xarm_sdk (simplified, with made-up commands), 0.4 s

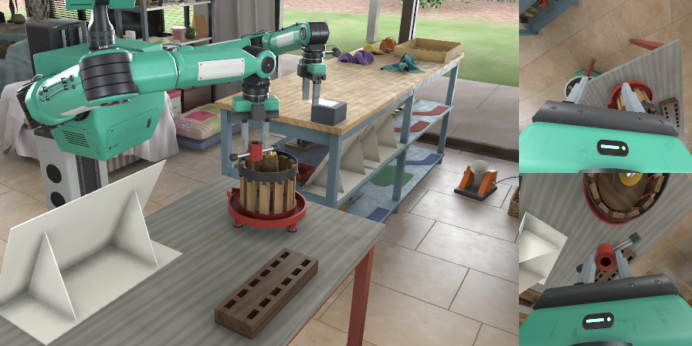R 572 -51 299, 0 0 -100, 79 62 0, 37. L 560 377 308, 0 -1 -100, 71 -70 1, 64. Base. Camera 1111 -1149 768, -39 82 -41, 90 44 2
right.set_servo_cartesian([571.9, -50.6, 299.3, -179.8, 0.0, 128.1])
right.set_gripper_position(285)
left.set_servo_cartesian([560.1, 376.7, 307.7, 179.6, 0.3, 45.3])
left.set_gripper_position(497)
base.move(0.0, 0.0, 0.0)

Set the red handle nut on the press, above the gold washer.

right.set_servo_cartesian([558.7, 24.5, 313.3, -180.0, 0.0, 146.5])
right.set_gripper_position(0)
left.set_servo_cartesian([559.9, 377.0, 307.5, 179.6, 0.3, 45.3])
